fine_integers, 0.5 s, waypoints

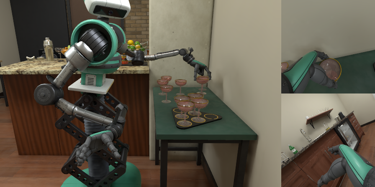R 119 -543 78, 31 -93 -20, -92 -34 17, 96, tips 15 -12 123, 21 106 124, 4 106 125, -13 107 122, -28 104 102. L 642 253 156, 7 -45 -89, -99 -14 0, 84, tips 15 2 126, 24 -97 126, 6 -97 125, -10 -42 57, -22 -42 52. Base. Camera 271 -1140 465, -3 96 -28, 100 3 -1
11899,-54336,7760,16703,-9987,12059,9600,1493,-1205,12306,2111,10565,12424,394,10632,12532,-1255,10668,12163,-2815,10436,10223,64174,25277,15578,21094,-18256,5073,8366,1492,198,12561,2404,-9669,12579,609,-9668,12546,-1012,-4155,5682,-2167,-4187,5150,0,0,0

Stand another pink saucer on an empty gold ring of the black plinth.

11861,-54376,7743,16704,-9995,12059,9600,1492,-1200,12307,2112,10562,12425,393,10631,12533,-1256,10666,12164,-2815,10434,10224,64255,17092,19085,24237,-14691,5759,6917,1536,-990,12717,2282,-9003,12680,629,-9056,12551,-1003,-4249,5588,-2132,-4192,5132,6,-14,0
